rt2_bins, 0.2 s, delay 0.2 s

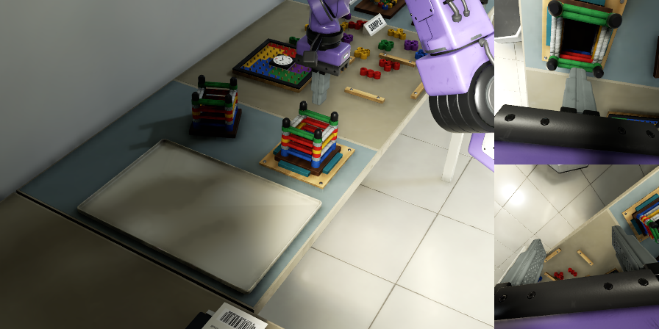R 357 7 1043, 0 0 -100, 0 100 0, 94. L 467 223 913, 0 0 -100, 88 48 0, 0. Base. Camera -454 886 1622, 69 -37 -62, -47 -88 0

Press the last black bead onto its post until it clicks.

0 128 128 128 128 128 128 0 128 128 121 128 128 128 255 128 128 128
